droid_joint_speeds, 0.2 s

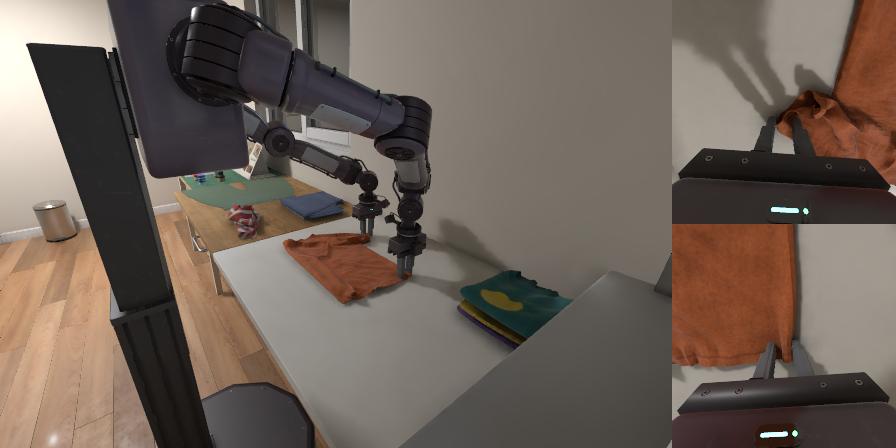R joints 70 18 -110 54 -58 -1 39, 542 -161 814, 0 0 -100, 100 0 0, 23. L joints 52 -4 -17 15 -27 -64 -52, 627 123 814, 0 0 -100, -100 0 0, 24. Torso joints 856. Base. Camera -63 -700 1305, 51 77 -39, 83 -56 -1

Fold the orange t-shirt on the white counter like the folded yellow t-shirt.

[0.00, 0.05, 0.01, 0.07, 0.02, -0.03, 0.01, 0.80, -0.05, 0.03, -0.03, 0.10, -0.08, -0.03, 0.09, 0.80, 0.000, 0.000, 0.000, 0.00]
